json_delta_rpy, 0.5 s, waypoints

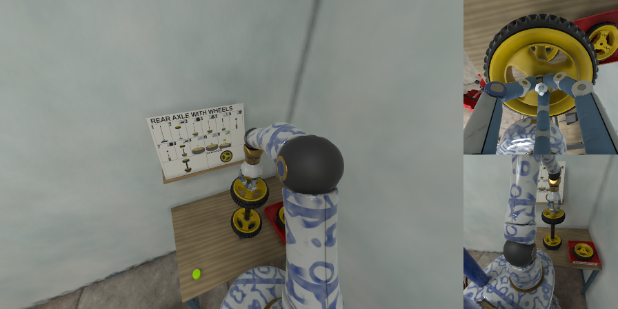R 509 71 1002, -1 0 -100, -36 -93 1, 12, tips 0 -14 146, 15 4 146, -8 10 146. Base. Camera 25 151 1573, 78 0 -63, 0 -100 0

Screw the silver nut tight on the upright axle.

{"arm": {"position": {"x": 1.3, "y": 0.2, "z": 1.6}, "rotation": {"roll": 0.1, "pitch": 0.0, "yaw": 0.0}, "grip": 0.11, "thumb": {"thumb_x": 0.0, "thumb_y": -3.1, "thumb_z": -0.3}, "index": {"index_x": 1.1, "index_y": -0.1, "index_z": 0.0}, "middle": {"middle_x": -2.7, "middle_y": 1.1, "middle_z": -0.3}}}
